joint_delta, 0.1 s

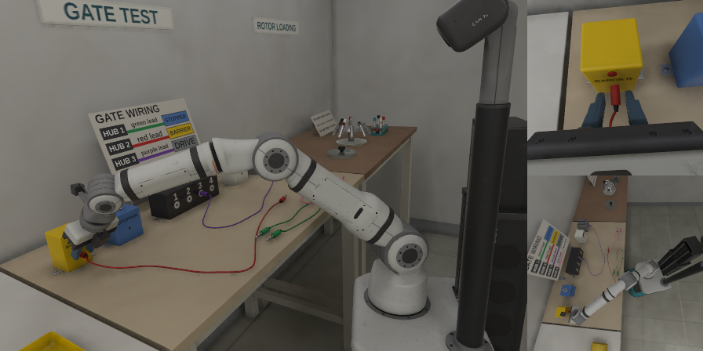R joints -22 43 59 -33 49 55, 821 213 53, 62 -19 -76, -29 -96 0, 30. Torso joints 292. Base. Camera 144 885 463, 26 -92 -29, -96 -25 -8

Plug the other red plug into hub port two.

R490450553490509523500 B500500500
